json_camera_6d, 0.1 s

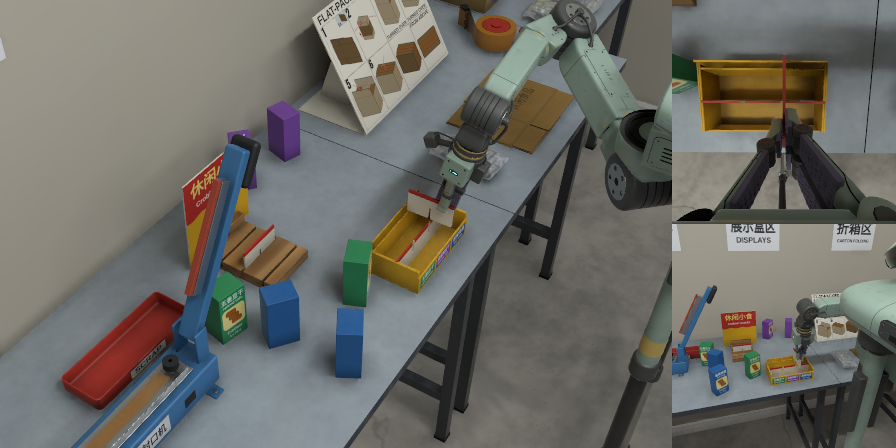R 213 -41 1783, -20 64 75, 53 -57 63, 2. Base. Camera 2098, 1 -74 -68
{"arm": {"position": [0.213, -0.041, 1.783], "rotation": [-0.825, -0.518, 0.226, 0.530, -0.571, 0.627], "gripper": 0.002}, "base": [0.000, 0.000, 0.000]}

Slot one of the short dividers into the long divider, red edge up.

{"arm": {"position": [0.213, -0.038, 1.785], "rotation": [-0.823, -0.526, 0.217, 0.530, -0.570, 0.628], "gripper": 0.000}, "base": [0.000, 0.000, 0.000]}
